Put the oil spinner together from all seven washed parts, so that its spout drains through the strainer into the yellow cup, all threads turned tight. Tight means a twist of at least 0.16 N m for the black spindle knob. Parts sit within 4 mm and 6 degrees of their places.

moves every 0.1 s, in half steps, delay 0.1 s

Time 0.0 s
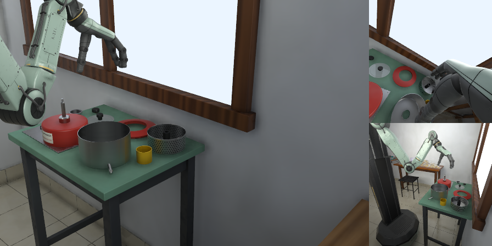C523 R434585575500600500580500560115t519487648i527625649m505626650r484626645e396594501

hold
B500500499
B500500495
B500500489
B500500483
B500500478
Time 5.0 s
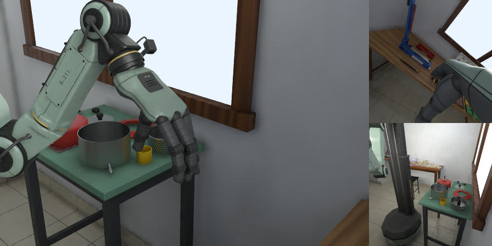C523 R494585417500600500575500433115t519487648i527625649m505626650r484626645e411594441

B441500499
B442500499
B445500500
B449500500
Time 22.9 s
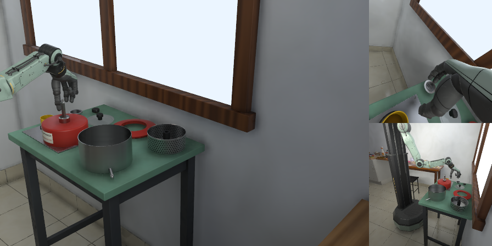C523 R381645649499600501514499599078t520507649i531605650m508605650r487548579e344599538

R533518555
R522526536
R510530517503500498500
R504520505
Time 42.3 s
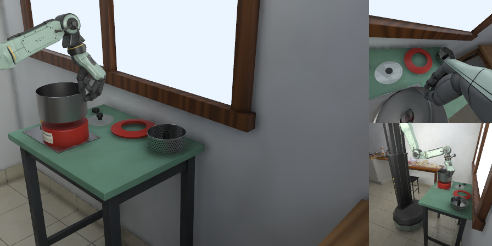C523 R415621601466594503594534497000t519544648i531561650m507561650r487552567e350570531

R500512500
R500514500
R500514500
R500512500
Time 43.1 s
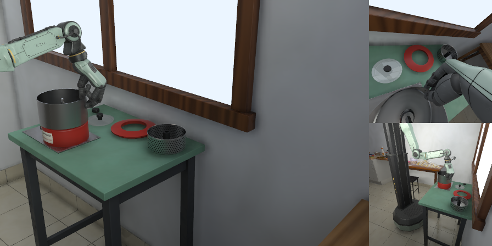C523 R415627601466594503594534497000t519544648i531561650m507561650r487552567e350570530

hold
R500502500500500500500t501512496i499494498m500494497
Rt499500500i500499500m500499500
R499500498t500499500i500501500m500501500
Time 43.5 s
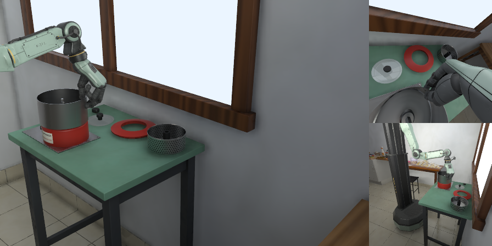C523 R415627601467594503594534497000t519544648i531561650m507561649r487552567e349570530

R500498497
Rt500500499i500501500m500502500
R500494500i500501500
R500474500t500496500i500506500m500506500r500500501
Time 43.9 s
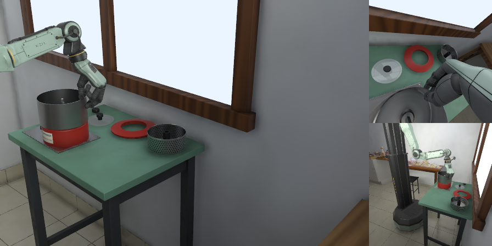C523 R415627600466594503594534497002t519541649i531563650m507562650r487552567e350570530

R507456500t500491500i500514499m500511500r500498505
R536450491500500497500t501489500i500518500m501514500r500499506
R568454485500502493500t501489500i500514500m501514500r500499506
R596470479498502487500t500490500i500511500m501513500r500499506
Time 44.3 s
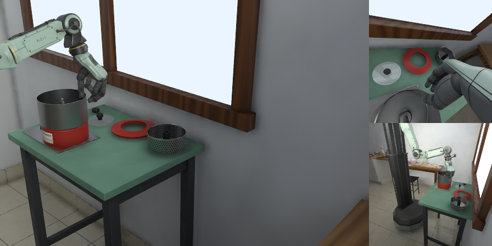C523 R418619600467594503594533497021t519534648i531575650m507572650r487550572e351569531

R614486476497500485500t500489500i500509500m500512500r500498505
R617492473497500482500t500490500i500510500m500511500r500498505
R617492473497502480500
R617494473497502480500t500498500
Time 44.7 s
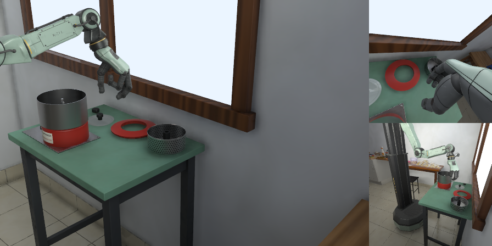C523 R442615595477597502597523496048t519521648i531588650m508588650r487549578e362565535

R617492473497500480500t500501500
R613494474497500480500t500502500
R607494476499502481500
R592496479499502486500
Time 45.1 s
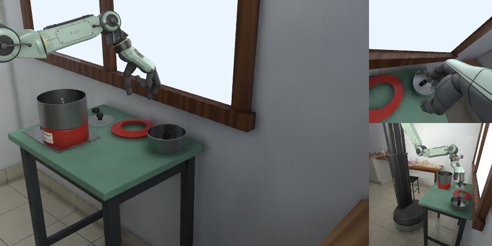C523 R468614590490600500599510495053t519520648i531592650m508592650r487548580e373559537

R577496483499500488500
R558496487500500490500
R541498492
R521500495
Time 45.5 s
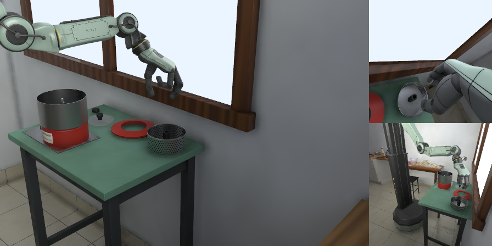C523 R486612587498600500600502494053t519520648i531592650m508592650r487548580e383552539

hold
R498500501499500498500
R498500501
hold
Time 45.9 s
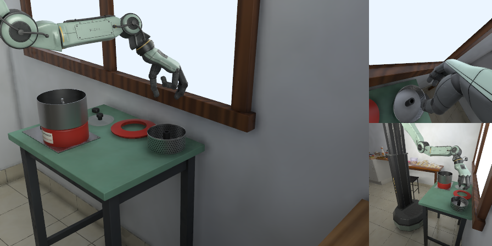C523 R489612586499600500600501494053t519520648i531592650m508592650r487548580e385550539

hold
hold
R500502500
hold
hold
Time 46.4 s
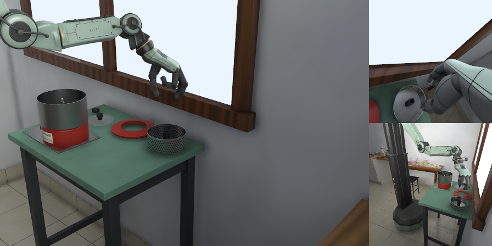C523 R489613586500600500600500494053t519520648i531592650m508592650r487548580e385551539

hold
R500504500
R500514500e500514500
R500528500e500530500
R500540500e499540498
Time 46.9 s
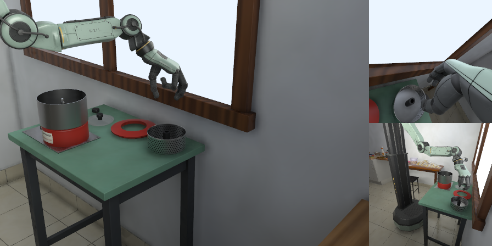C523 R489614586500600500600500494053t519520648i531592650m508592650r487548580e385551539

R500550500e500542500
R500552500e500542500
R500544500e500542500
R500540500e500542500
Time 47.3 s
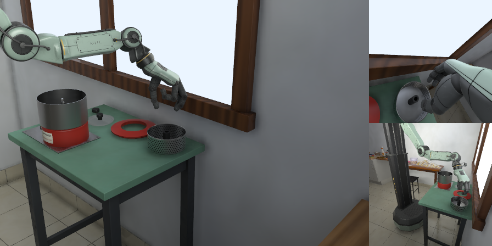C523 R488623586499600500600501494053t519520648i531592650m508592650r487548580e385560539

R500540500e500542500
R500540500e500542500
R500542500e500542500
R500542500e499542498
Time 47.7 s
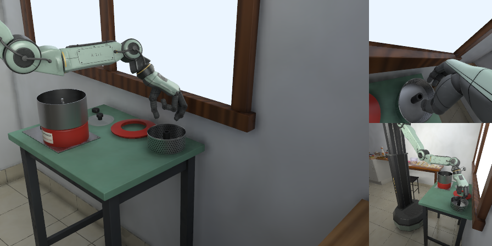C523 R489634586500600500600500494053t519520648i531592650m508592650r487548580e385570539

R500538500e499542498
R500530500e499542498
R500516500e499530498
Re499510498
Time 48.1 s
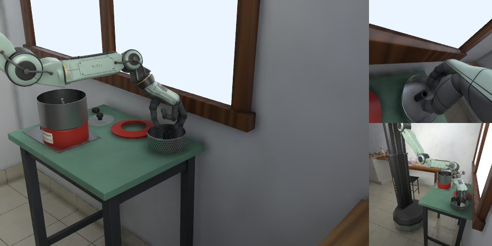C523 R489642586500600500600500494053t519520648i531592650m508592650r487548580e385579539

hold
hold
hold
R500502500i500499500
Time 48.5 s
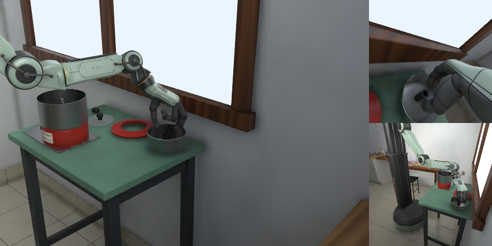C523 R489642586500600500600500494053t519520648i531592650m508592650r487548580e385580539

R500512500t500503500i500496500m500497500
R499520498502500499500t500505500i500495500m500495500
R499524498i500495500
R499526498t500504500i500495500m500495500
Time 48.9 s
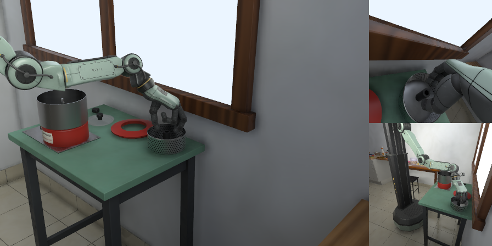C523 R489645586500600500600500494046t520523648i531588650m508588650r487548580e385580539

R500524500t500503500i500495500m500496500
R501518502t500503500i500495500m500496500
R501512502t500503500i500495500m500496500
R500508500t500503500i500495500m500496500
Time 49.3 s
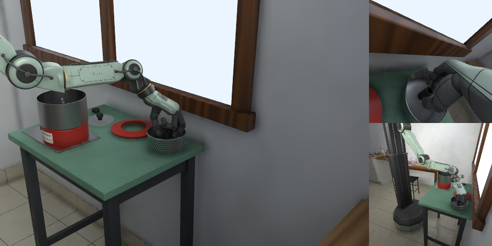C523 R489650586500600500600500494037t520527648i531582650m508583650r487548580e385580539

Rt500504500i500494500m500496500
R500500500t500504500i500494500m500496500
Rt500504500i500494500m500496500
Rt500504500i500494500m500496500
